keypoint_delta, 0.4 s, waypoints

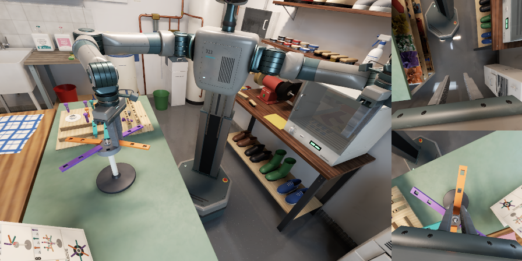R -255 473 519, 0 100 0, -14 0 -99, 21. L 574 323 487, 1 100 1, 91 -1 40, 44. Base. Camera 1595, 6 60 79, 100 -10 0

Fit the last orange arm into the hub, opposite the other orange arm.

R500516500499500493501500509 L500500500500500499500500499 B500500500
